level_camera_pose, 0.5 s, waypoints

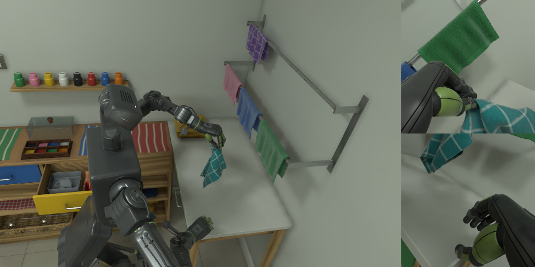R 104 1135 801, 15 83 53, 67 -48 56, 39, tips 15 20 124, 21 74 125, 4 74 125, -12 74 122, -28 76 109. L 166 857 1034, 43 90 -9, -88 44 16, 0, tips 15 -42 126, 21 -53 126, 4 -50 126, -12 -47 122, -28 -49 109. Base. Camera 1383, 6 60 79, 100 -10 0
R526784450515583553567452556039t500500500i500500500m500500500r500500500l500500500 L541714509543590491412544516000t500500500i500500500m500500500r500500500l500500500 B500500500

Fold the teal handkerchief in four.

R526782465493576564580466549039 L541706511541590485414544527000t503474490i498516494m500507496l500499500
